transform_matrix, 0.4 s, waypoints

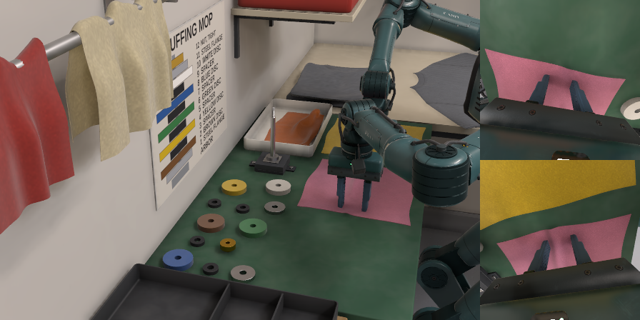R 368 45 14, 0 1 -100, -100 5 0, 41. L 377 236 14, 0 0 -100, 100 -6 0, 41. Base. Camera 255 1420 700, 27 -85 -44, -95 -30 -1
right matrix: -0.049 -0.999 0.005 0.368 -0.999 0.049 0.006 0.045 -0.006 -0.004 -1.000 0.014; gripper: 0.041
left matrix: 0.059 0.998 -0.005 0.377 0.998 -0.059 -0.002 0.236 -0.002 -0.005 -1.000 0.014; gripper: 0.041
base: 0.000 0.000 0.000

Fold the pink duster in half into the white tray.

right matrix: -0.049 -0.999 0.004 0.369 -0.999 0.049 0.006 0.044 -0.006 -0.004 -1.000 0.011; gripper: 0.036
left matrix: 0.059 0.998 -0.005 0.376 0.998 -0.059 -0.002 0.237 -0.002 -0.004 -1.000 0.012; gripper: 0.035
